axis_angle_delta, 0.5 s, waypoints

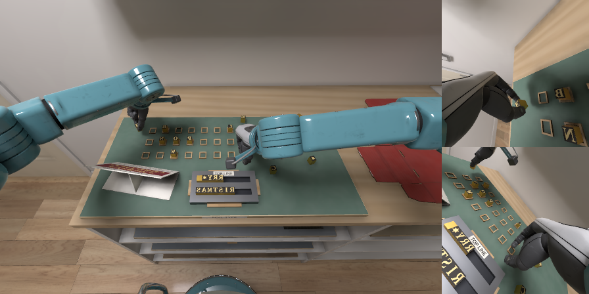R 457 -64 85, 2 -1 -100, 98 21 2, 11, tips 15 29 124, 16 66 126, 6 43 70. L 599 276 65, -18 24 -95, -80 -60 0, 5, tips 15 -32 124, 16 -60 125, 6 -44 72. Base. Head 0 52. Camera 143 0 519, 62 0 -78, 0 -100 0

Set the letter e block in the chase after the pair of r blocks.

right position: 8.0 -11.0 -0.5; rotation: 0.00 0.04 1.00 21.1; gripper: 1.1; thumb: 0.0 0.0 0.0; index: 0.0 0.1 0.0; middle: 0.0 0.0 0.4
left position: -3.0 -5.0 2.0; rotation: -0.02 0.09 -1.00 32.9; gripper: 0.0; thumb: 0.0 -0.6 -0.1; index: 0.1 0.6 -0.1; middle: 0.0 0.0 -0.5
base: 0.0 0.0 0.0
head: -0.2 0.0
